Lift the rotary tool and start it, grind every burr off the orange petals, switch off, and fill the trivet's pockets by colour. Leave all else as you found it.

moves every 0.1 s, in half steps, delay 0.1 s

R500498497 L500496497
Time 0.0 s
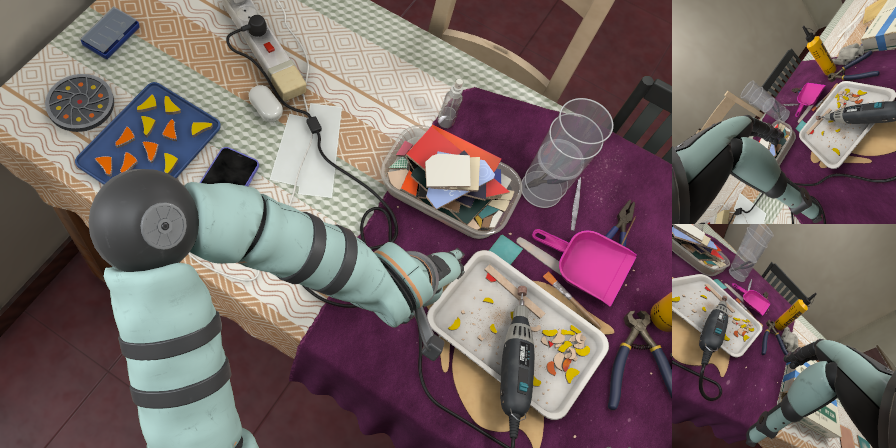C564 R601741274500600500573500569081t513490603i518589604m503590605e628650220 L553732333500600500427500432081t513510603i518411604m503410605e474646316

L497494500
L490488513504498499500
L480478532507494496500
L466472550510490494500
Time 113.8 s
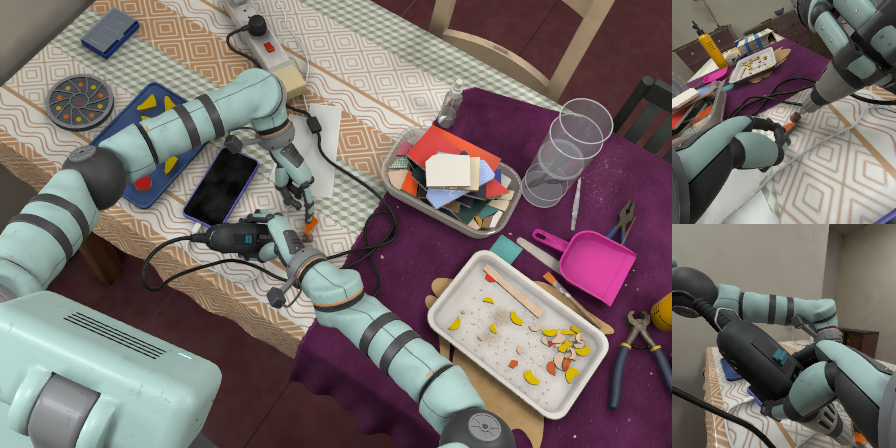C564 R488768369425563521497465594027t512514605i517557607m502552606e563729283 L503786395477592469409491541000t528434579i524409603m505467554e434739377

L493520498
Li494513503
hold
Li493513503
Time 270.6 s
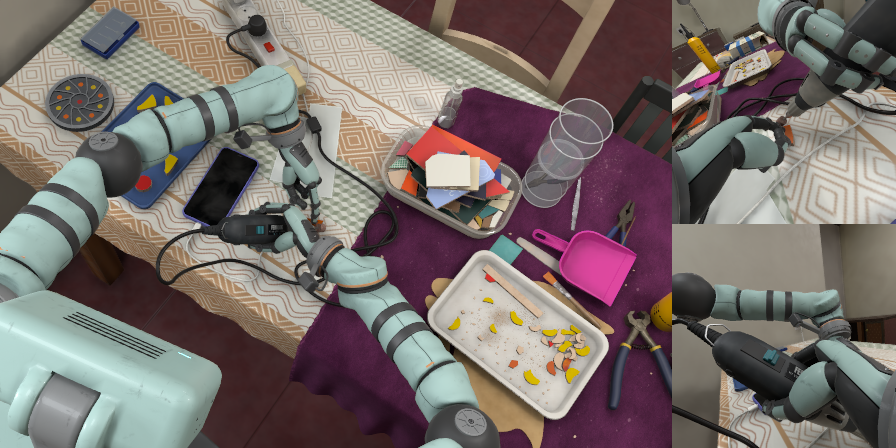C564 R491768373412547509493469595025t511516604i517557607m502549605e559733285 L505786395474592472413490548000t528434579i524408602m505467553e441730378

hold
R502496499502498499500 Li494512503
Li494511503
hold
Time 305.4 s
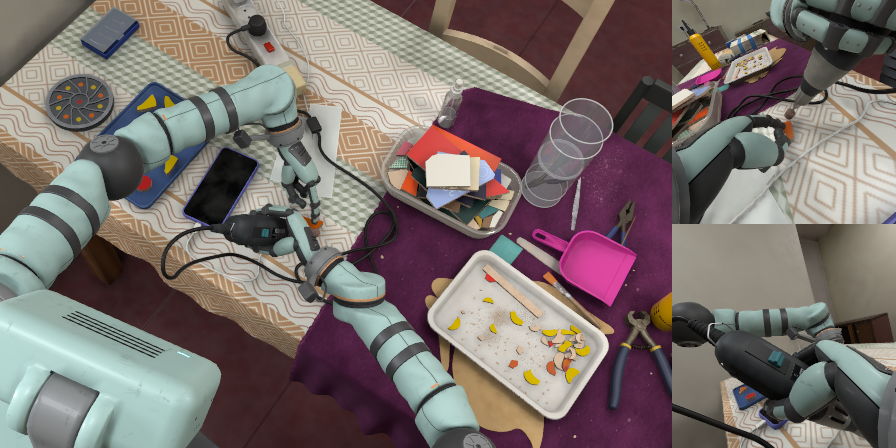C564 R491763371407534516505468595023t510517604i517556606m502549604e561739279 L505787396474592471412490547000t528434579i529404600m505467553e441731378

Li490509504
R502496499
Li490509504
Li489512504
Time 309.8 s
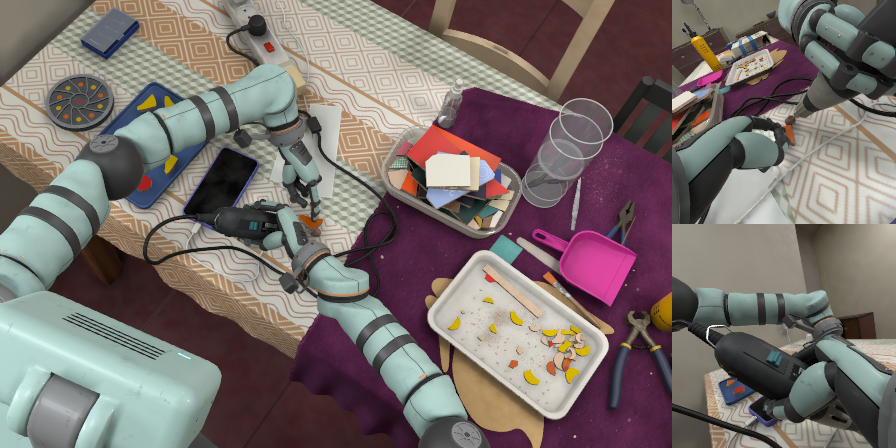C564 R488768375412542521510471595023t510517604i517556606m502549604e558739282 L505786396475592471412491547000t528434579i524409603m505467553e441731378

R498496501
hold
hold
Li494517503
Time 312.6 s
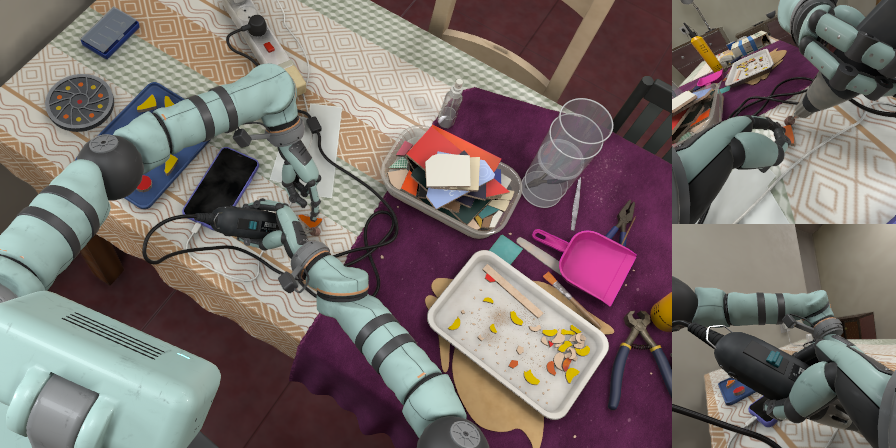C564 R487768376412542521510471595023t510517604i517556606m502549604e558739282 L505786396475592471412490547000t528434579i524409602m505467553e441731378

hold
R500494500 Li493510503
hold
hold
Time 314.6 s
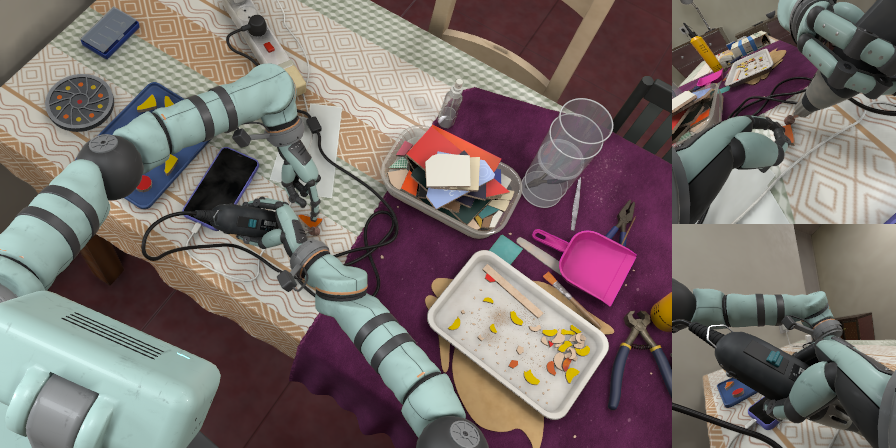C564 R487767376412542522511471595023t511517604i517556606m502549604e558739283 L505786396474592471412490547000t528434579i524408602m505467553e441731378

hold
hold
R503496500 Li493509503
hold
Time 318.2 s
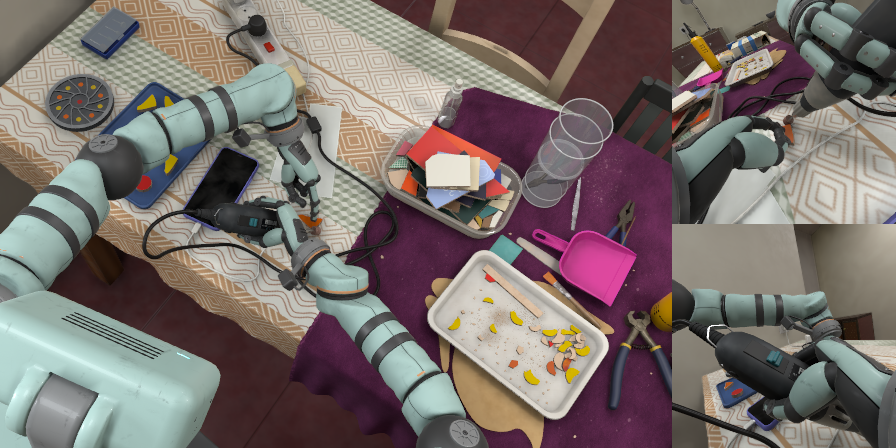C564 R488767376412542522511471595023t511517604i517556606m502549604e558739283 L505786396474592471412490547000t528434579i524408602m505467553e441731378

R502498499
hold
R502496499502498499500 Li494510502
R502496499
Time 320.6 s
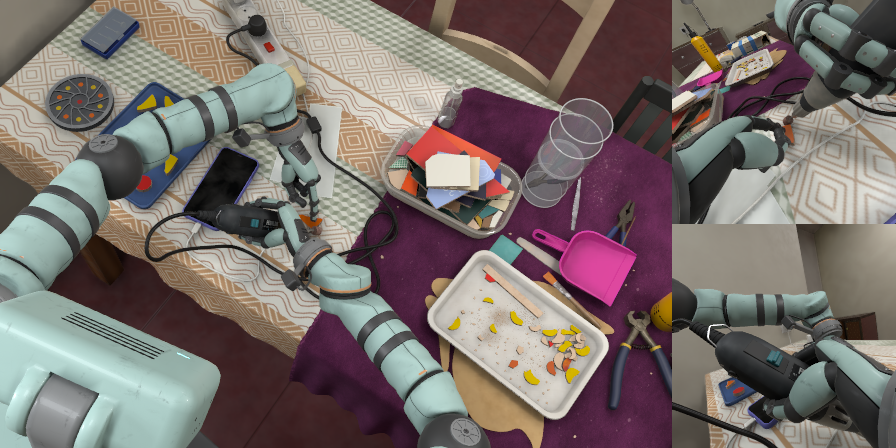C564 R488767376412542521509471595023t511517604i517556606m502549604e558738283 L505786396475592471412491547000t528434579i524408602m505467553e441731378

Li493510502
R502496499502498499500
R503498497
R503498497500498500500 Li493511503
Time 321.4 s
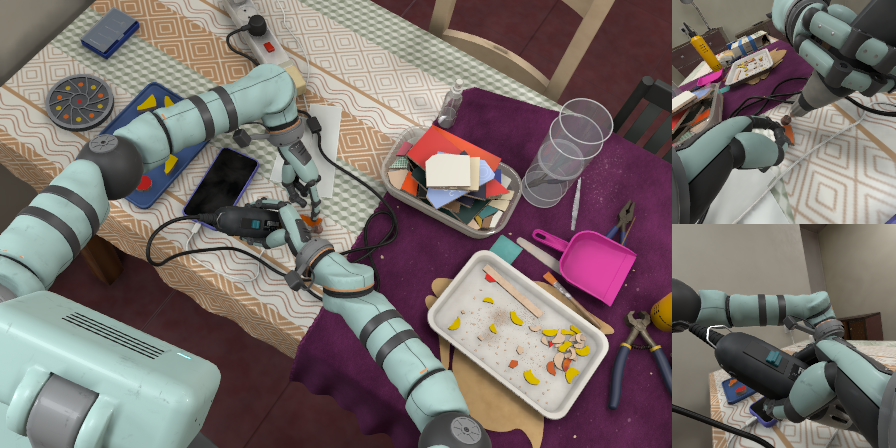C564 R488767375411542518506471595023t511517604i517556606m502549604e558737283 L505786396474592471412490547000t528434579i524408602m505467553e441731378

R503498497499498498500
R503498497499496498500
R503496497500496500500 Li493512504
R503496497500496500500
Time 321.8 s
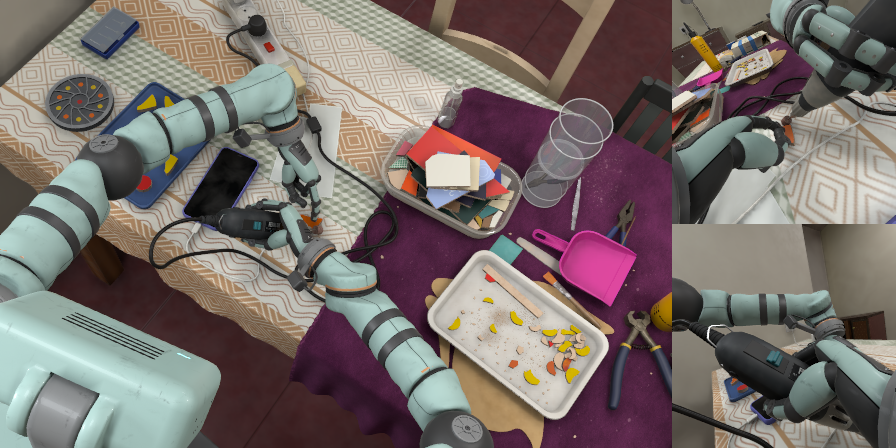C564 R489767375411542516503471596023t511517604i517556606m502549604e558736284 L505786396474592471412490547000t528434579i524408602m505467553e441731378

hold
R502496499500496500500 Li493511503
R503496497
R503496497500498500500
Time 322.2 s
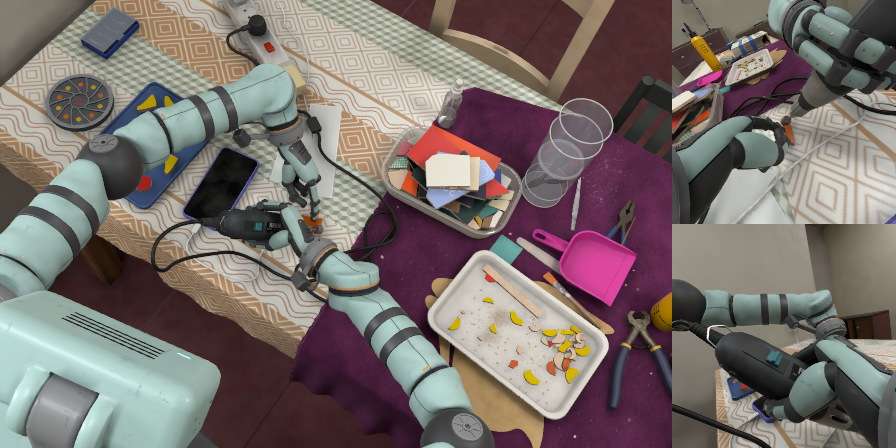C564 R489767374410542513501471596023t511517604i517556606m502549604e559735284 L505786396475592471412490547000t528434579i524408602m505467553e441731378

R503496497500496500500
hold
R500498497500496500500
R502498496 Li493510503
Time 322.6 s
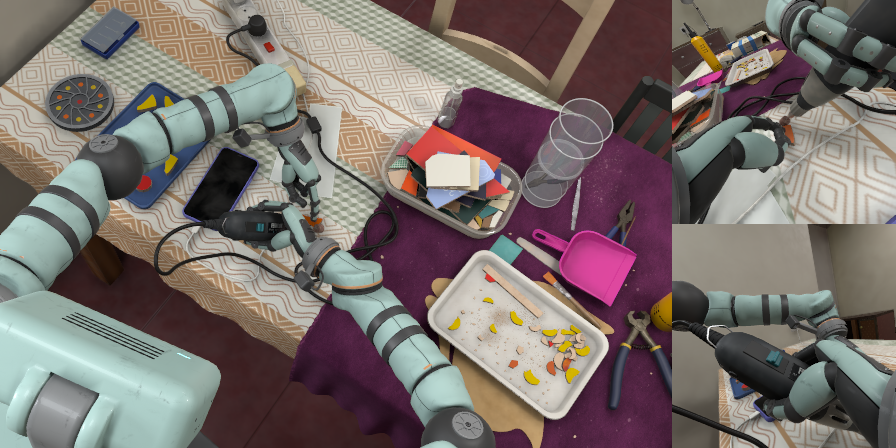C564 R490767374410542512499471596023t511517604i517556606m502549604e559735284 L505786396475592471412490547000t528434579i524408602m505467553e441731378

R503496497499498498500
R503496497499496498500
R503496497
R503496497502496499500
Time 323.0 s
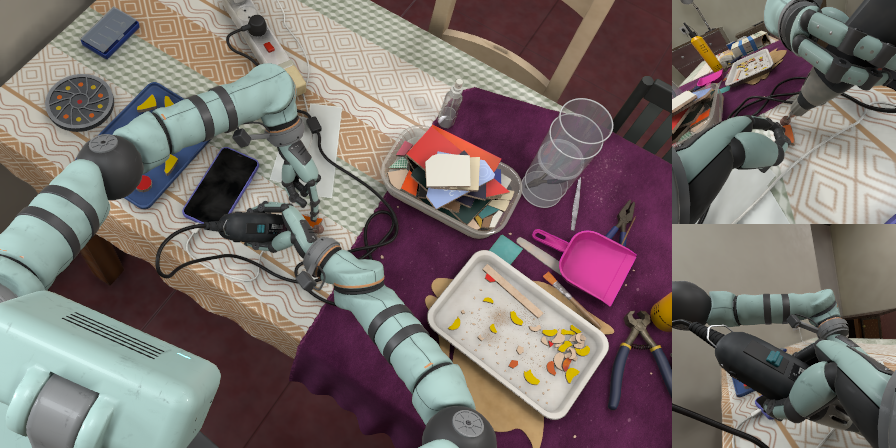C564 R490767373410542509497471596023t511517604i517556606m502549604e559734285 L505786396475592471412490547000t528434579i524408602m505467553e441731378

hold
R502498499500496500500 Li493510502
R503498497
hold
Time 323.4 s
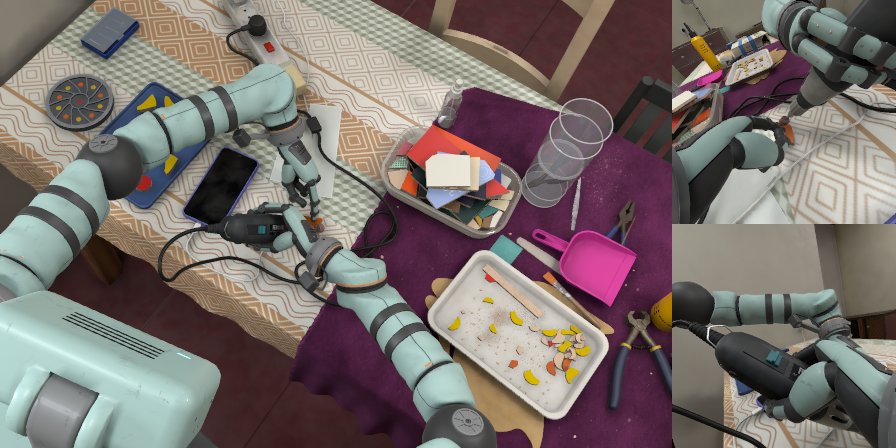C564 R490767373410542507494471595023t511517604i517556606m502549604e559733285 L505786396474592471412490547000t528434579i524408602m505467553e441731378

R502496499
Li493511503
hold
hold
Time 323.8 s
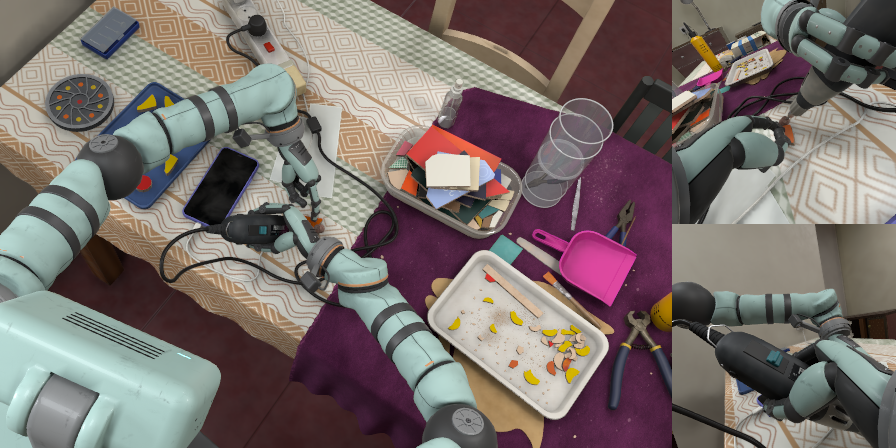C564 R490767373410542507494471596023t511517604i517556606m502549604e559733285 L505786396474592471412490547000t528434579i524408602m505467553e441731378

hold
R502496499500498500500 Li493512503
hold
R502498499500498500500
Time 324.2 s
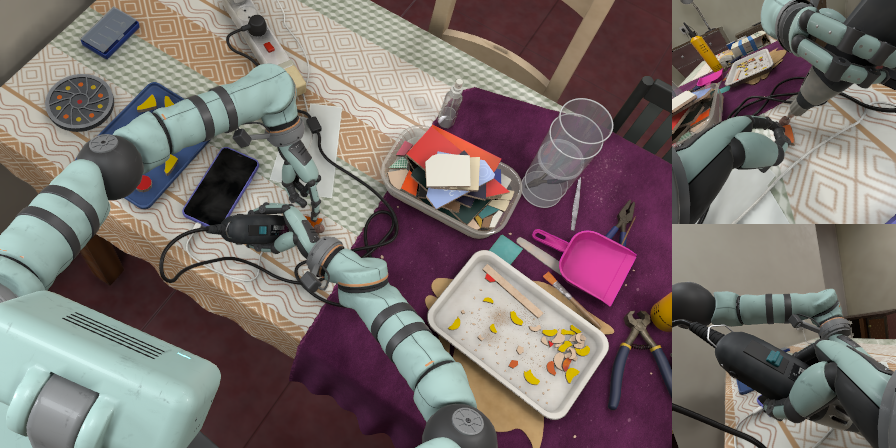C564 R491767373409542507493471595023t511517604i517556606m502549604e559733285 L505786396474592471412490547000t528434579i524408602m505467553e441731378

R502498499 Li493512504
R502496499500498500500 Li493511504
R503496500 Li493512504
Li493511503
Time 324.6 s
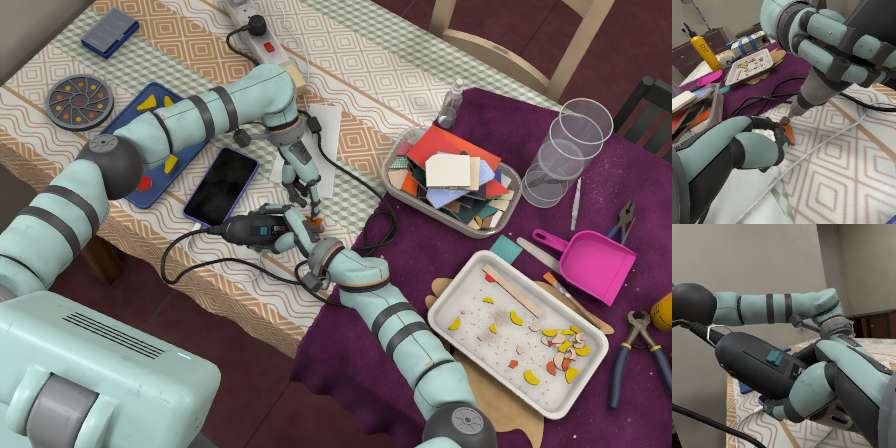C564 R491767372409542505492471595023t511517604i517556606m502549604e559733285 L505786396474592471412490547000t528434579i524408602m505467553e441731378

hold
Li493510503
hold
hold
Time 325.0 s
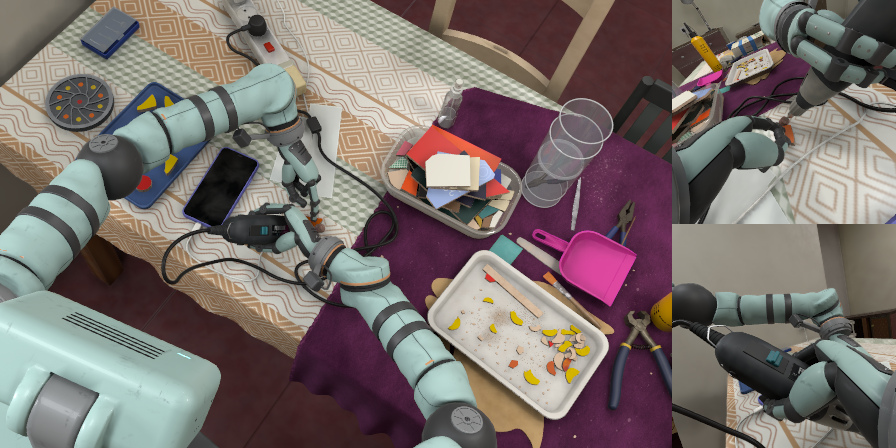C564 R491767372409542505492471595023t511517604i517556606m502549604e559733285 L505786396475592471412490547000t528434579i524408602m505467553e441731378

R503498500
Li493509502
hold
Li493510502
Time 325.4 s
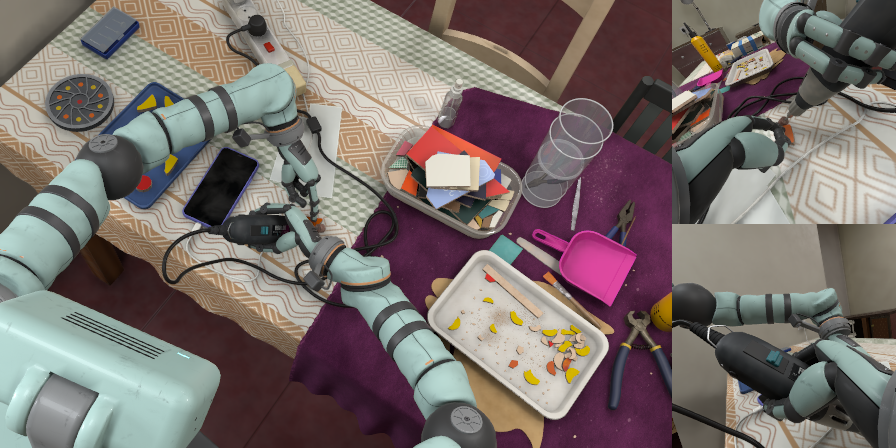C564 R491768373409542505492471595023t511517604i517556606m502549604e559733285 L505786396475592471412490547000t528434579i524408602m505467553e441731378

R502496499500498497500
R503496500
R506496498500494500500 Li493511503
R509494495500490500500
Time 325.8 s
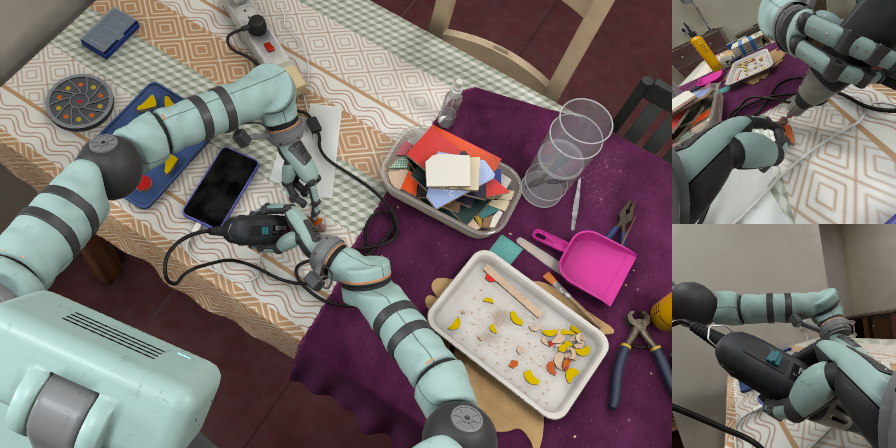C564 R491768373410543505491471595023t511517604i517556606m502549604e559732286 L505786396474592471412490547000t528434579i524408602m505467553e441731378

R510494494500488500500
R509496492500486500500
R508498494500488500500
R509496495500490500500
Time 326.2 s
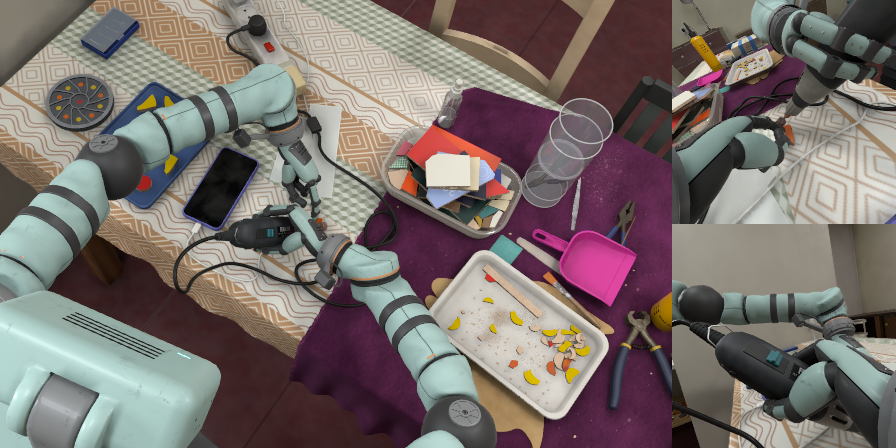C564 R493767371409542496482471594023t511517604i517556606m502549604e558730288 L505786396474592471412490547000t528434579i524408602m505467553e441731378

R506496498500492500500 Li493512504
hold
R502498499 Li493511504
hold
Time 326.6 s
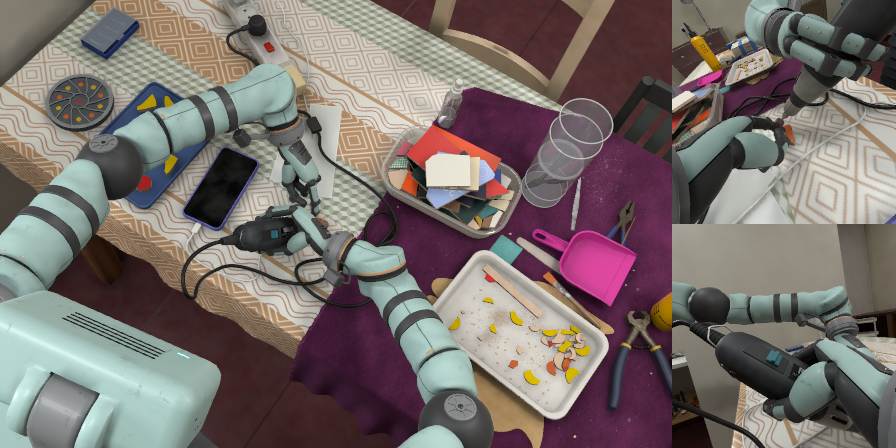C564 R494767370410542492478471593023t511517604i517556606m502549604e557730288 L505786396474592471412490547000t528434579i524408602m505467553e441731378

hold
R500496500 Li493512503
hold
hold
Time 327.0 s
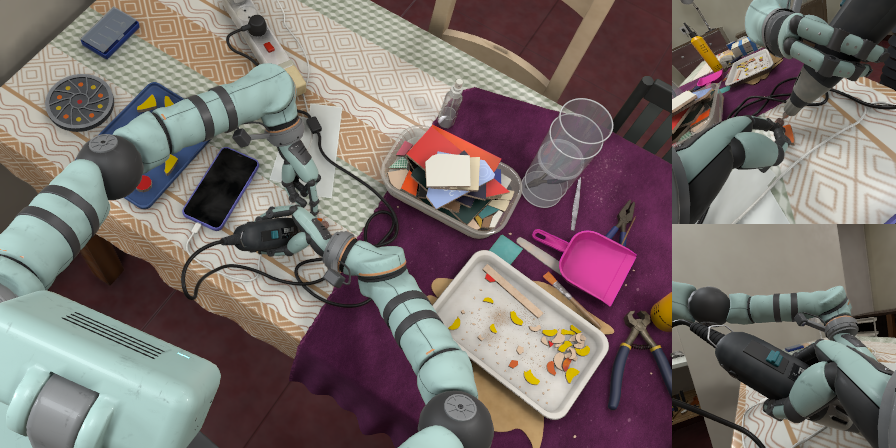C564 R494767370410542492478471593023t511517604i517556606m502549604e557730288 L505786396475592471412491547000t528434579i524408603m505467553e441731378

Li493511502
Li493510502
hold
R501496502
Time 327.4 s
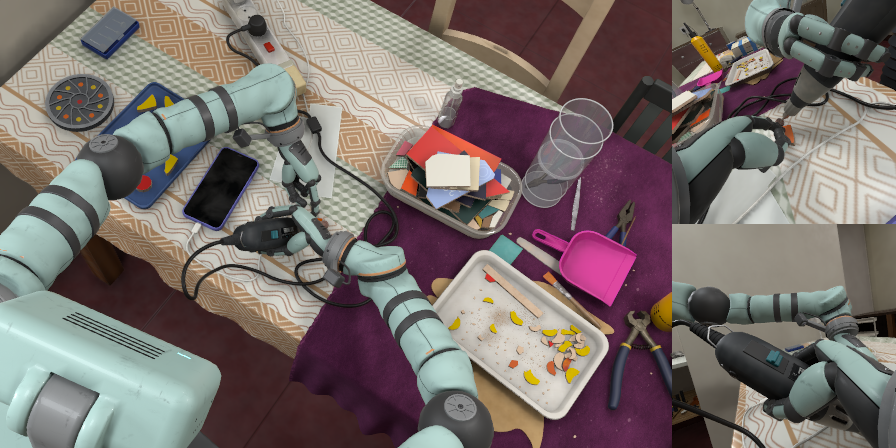C564 R494767370410542492478471593023t511517604i517556606m502549604e557730288 L505786396475592471412490547000t528434579i524408602m505467553e441731378

hold
hold
R502498499
hold
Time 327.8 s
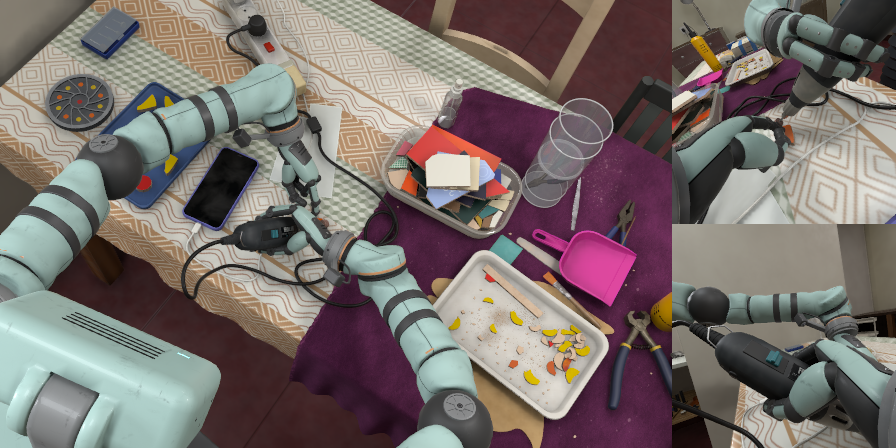C564 R494767370410542492478471593023t511517604i517556606m502549604e557730289 L505786396474592471412490547000t528434579i524408602m505467553e441731378

hold
R501496502
R501496502500498500500
hold
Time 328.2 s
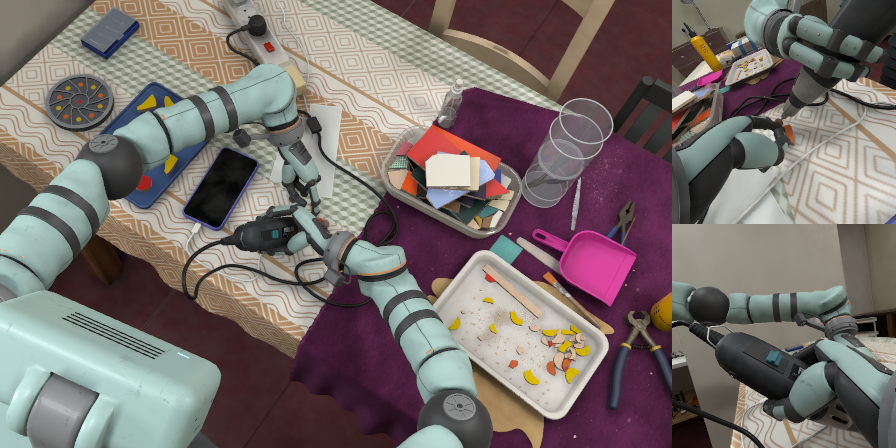C564 R494768371410542492478471593023t511517604i517556606m502549604e557730289 L505786396474592471412490547000t528434579i524408602m505467553e441731378

hold
hold
hold
Li493510503
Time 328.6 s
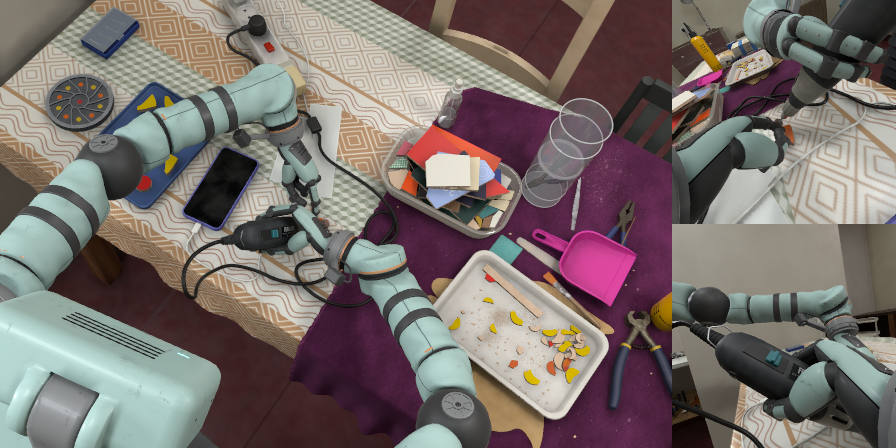C564 R494768371410542491478471593023t511517604i517556606m502549604e556730289 L505786396474592471412490547000t528434579i524408602m505467553e441731378

R503496500499498498500
hold
R502496499500498500500
R503496497
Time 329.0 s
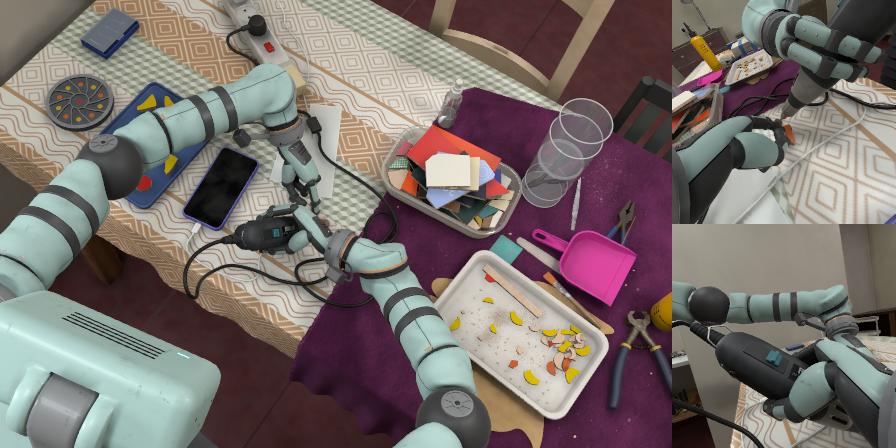C564 R495768371410542490477472593023t511517604i517556606m502549604e556729289 L505786396474592471412490547000t528434579i524408602m505467553e441731378

R503496497502498499500 Li493511504
R502496499502496499500
R503496500
R504498499500498500500 Li493509503
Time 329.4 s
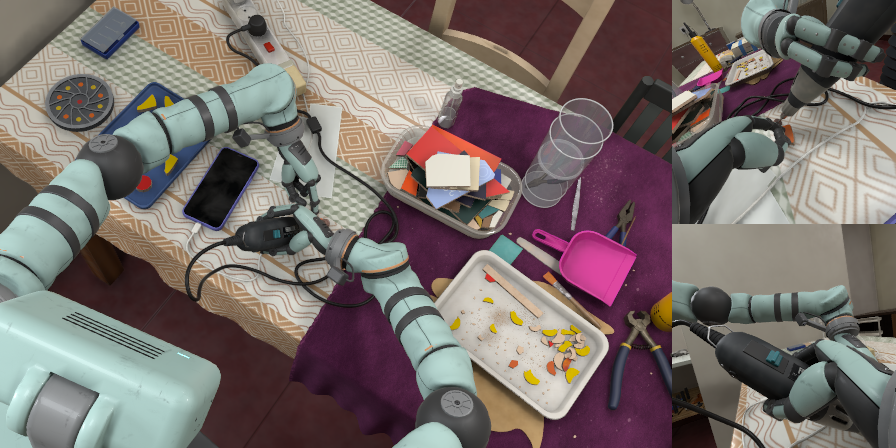C564 R495767370410542489475471592023t511517604i517556606m502549604e556729290 L505786396474592471412490547000t528434579i524408602m505467553e441731378

R503498497500498500500
R502496499500496500500
R502496499 Li493510503
R503496497500498500500
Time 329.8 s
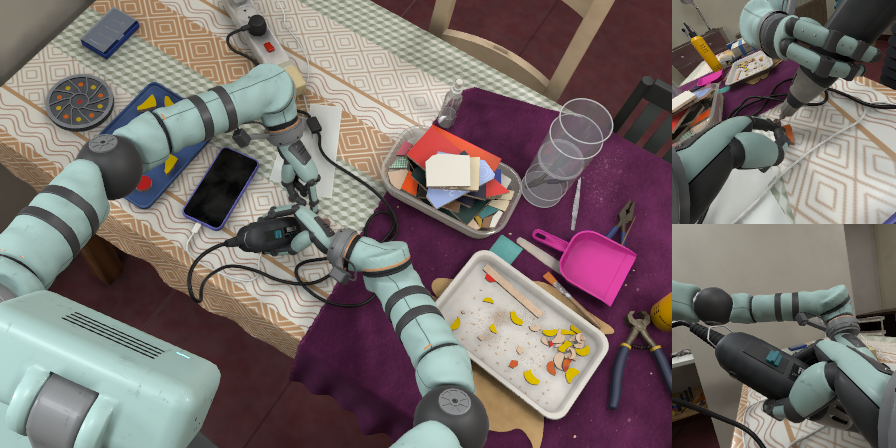C564 R495767370410542487473471592023t511517604i517556606m502549604e555729290 L505786396474592471412490547000t528434579i524407602m505467553e441731378

R503496497500498500500
R503496497500496500500
Li493510502
hold
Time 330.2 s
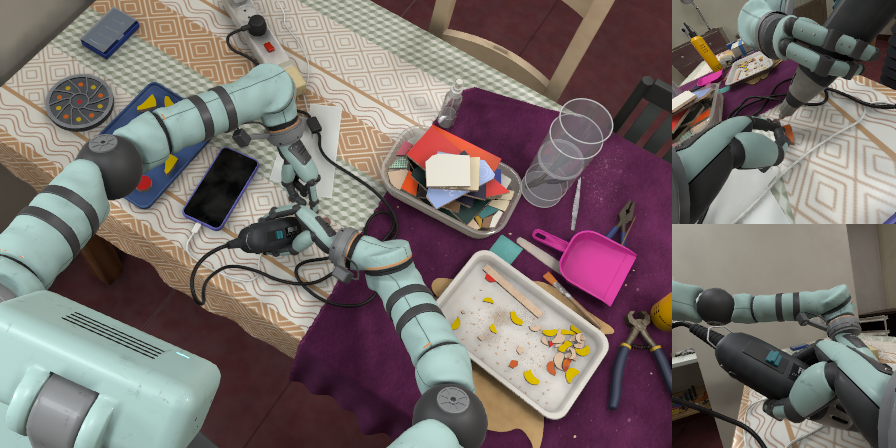C564 R496767370410542485472471591023t511517604i517556606m502549604e555729290 L505786396474592471412490547000t528434579i524407602m505467553e441731378

R502496499500498500500
R503496497500496500500 Li493511502
hold
R502498499500498500500
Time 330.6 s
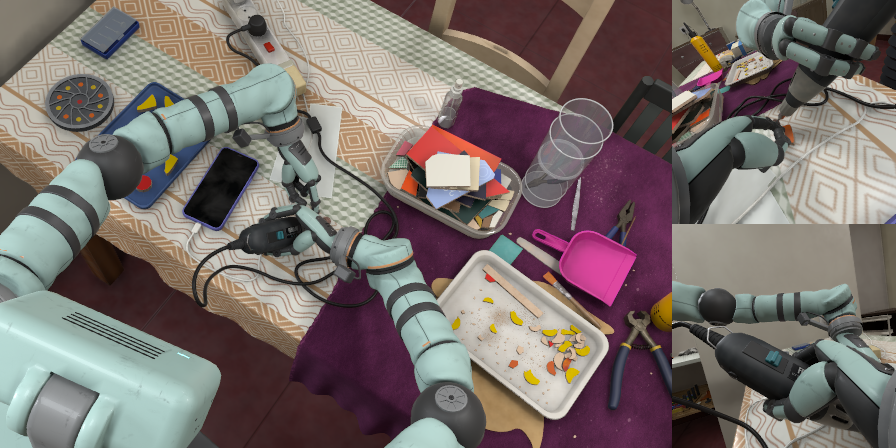C564 R496767369410542484470471591023t511517604i517556606m502549604e555729291 L505786396474592471412490547000t528434579i524408602m505467553e441731378

R503498497500496500500
Li493510503
R503496500500498497500
R502496499502496499500
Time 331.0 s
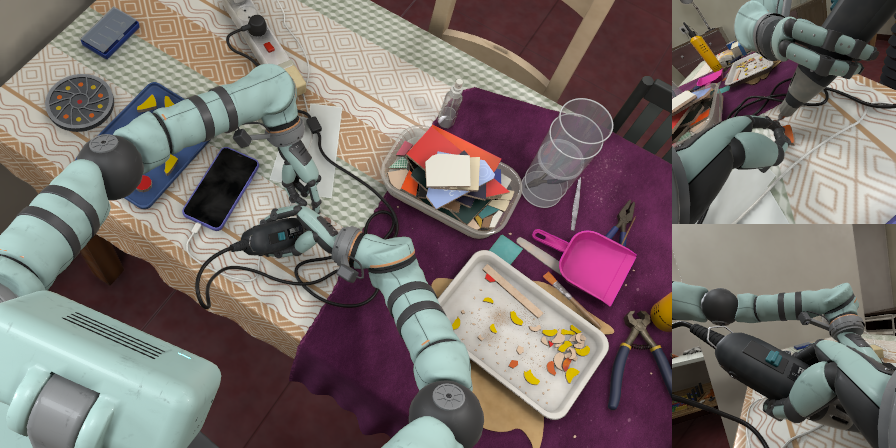C564 R497768369411542482469471590023t511517604i517556606m502549604e554729291 L505786396474592471412490547000t528434579i524408601m505467553e441731378

R503496497500496500500
hold
R503496497500498500500 Li493511504
hold
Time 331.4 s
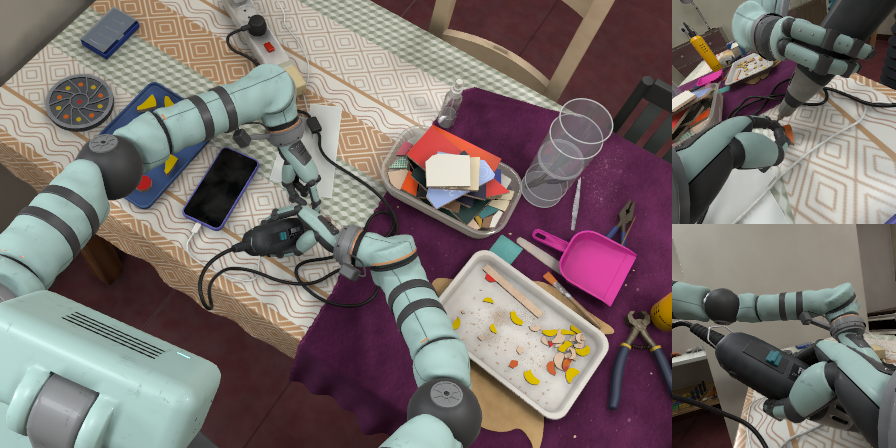C564 R497768369411542481467471590023t511517604i517556606m502549604e553729292 L505786396474592471412490547000t528434579i524407601m505467553e441731378

R502498499500498500500 Li493512504
R502498499500496500500
hold
R502496499
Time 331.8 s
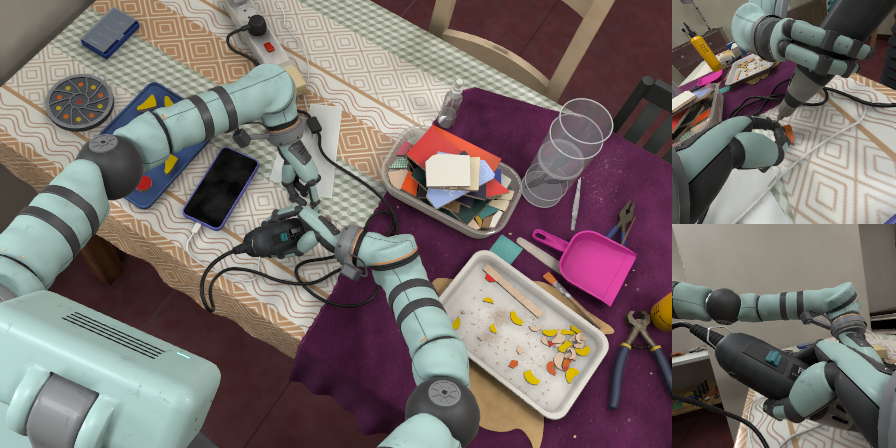C564 R497768369412542479465471589023t511517604i517556606m502549604e553729292 L505786396474592471412490547000t528434579i524408602m505467553e441731378

hold
R502496499500498500500
hold
R502496499
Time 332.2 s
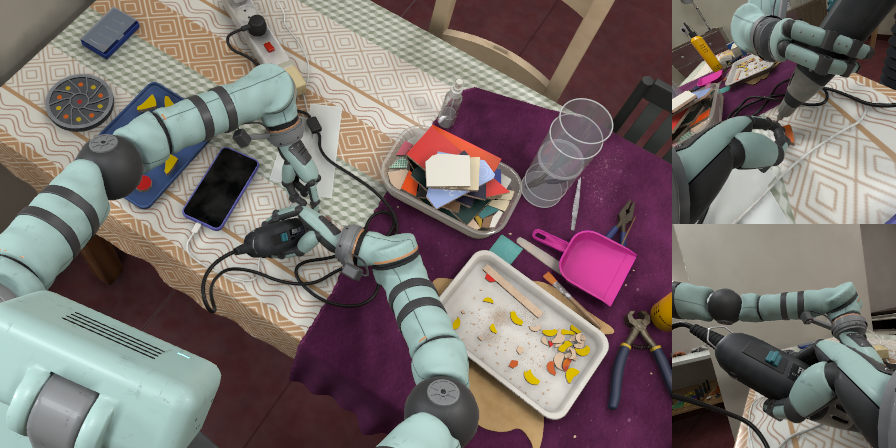C564 R497768369412542478465471589023t511517604i517556606m502549604e553729293 L505786396474592471412490547000t528434579i524408602m505467553e441731378

R503496500
hold
hold
hold
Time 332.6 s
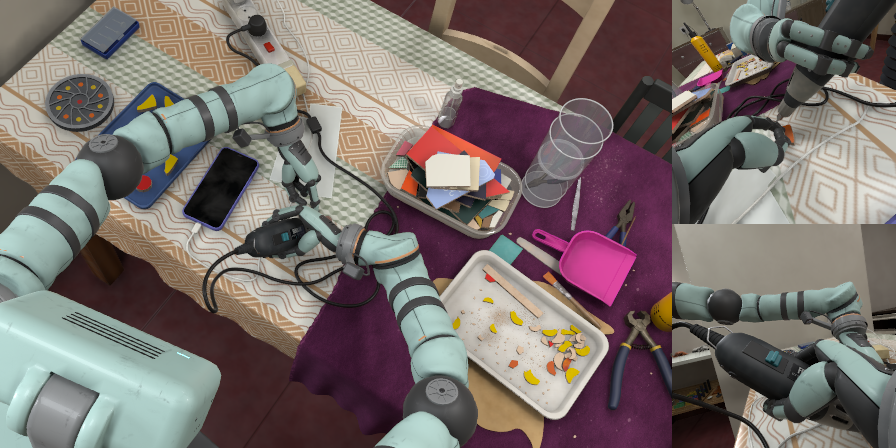C564 R498768369412542478464471589023t511517604i517556606m502549604e552729293 L505786396474592471412490547000t528434579i524408602m505467553e441731378

hold
hold
hold
R503496500
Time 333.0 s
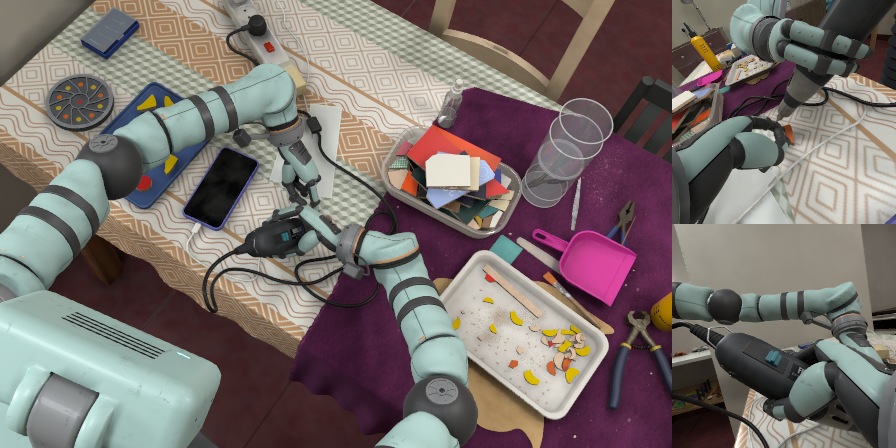C564 R498768369412542478464471589023t511517604i517556606m502549604e552729293 L505786396475592471412490547000t528434579i524408602m505467553e441731378

R506494498
R511486491500498497500
R519480482 Li493512503
R530474467497500497500
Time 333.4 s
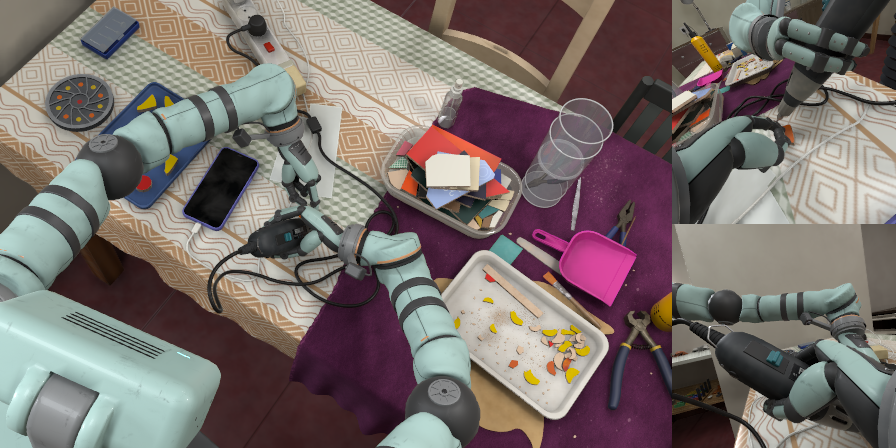C564 R499767368412542478464471589023t511517604i517556606m502549604e554728292 L505786396475592471412491547000t528434579i524408602m505467553e441731378

R541468449495500497500
R548462439495500497500 L495508497
R552460435495500497500 L495498497
R554460433495500494500 L495486497508494509500
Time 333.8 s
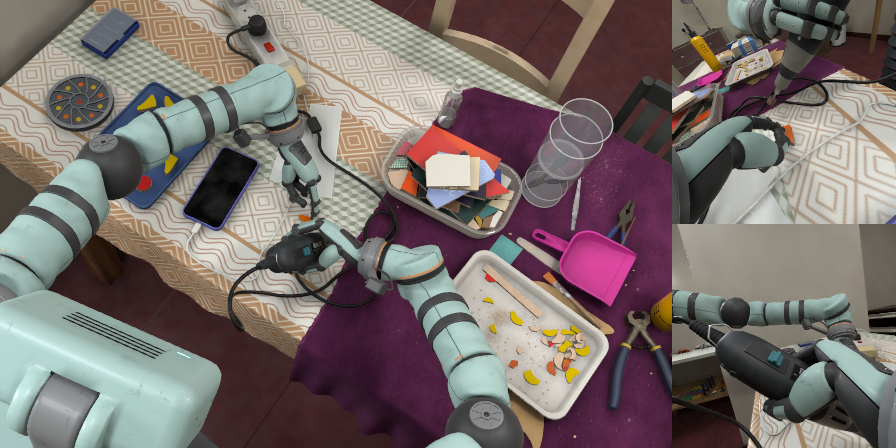C564 R507761358413544477464474590023t511517604i517556606m502549604e565720283 L505786396474592471412490547000t528434579i524408602m505467553e441731378

R550460432495500494500 L498474494508484506500i496509502
R547460431493498495500 L499474490513468502500i499505501e449482520
R544460434493498495500 L504482486517454501500i504494499e437482519
R534468447496498495500 L507490484517446499500i505491498
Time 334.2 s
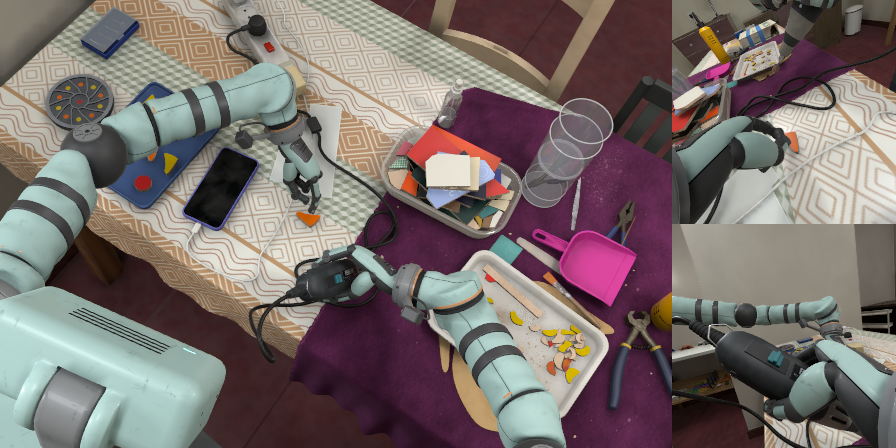C564 R518754344414546476464480591023t511517604i517556606m502549604e576710268 L506782396475593473407485534000t528434579i518419605m505467553e433728381

R526480465497498497500 L510494484517444499500i505491498
R514488483 L508494485517444499500i503494498
L511494485516444497500
L510494484516442497500
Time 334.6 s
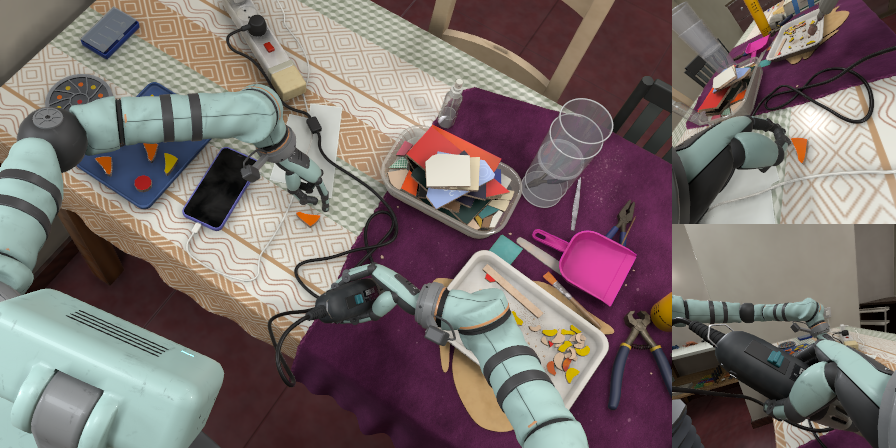C564 R524749336415547474463482591023t511517604i517556606m502549604e579705261 L508781392487597478402484486000t528434579i524409603m505467553e420723384

L510494484517442499500
L510494484517444499500
R500496497 L510494484517444499500
L508494488512460498500
